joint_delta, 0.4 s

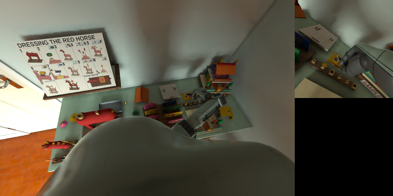R joints 72 32 58 38 -72 -70, 404 -557 74, 7 -1 -100, 99 -14 7, 0, tips 20 47 149, 30 66 150, 9 64 150, -13 49 74. Torso joints 675. Base. Head -19 60. Camera 92 -22 910, 47 -16 -87, -33 -95 0

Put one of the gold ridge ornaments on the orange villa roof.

R434479564512400450501t501509497i499496498m499495497r500501495 B500500500
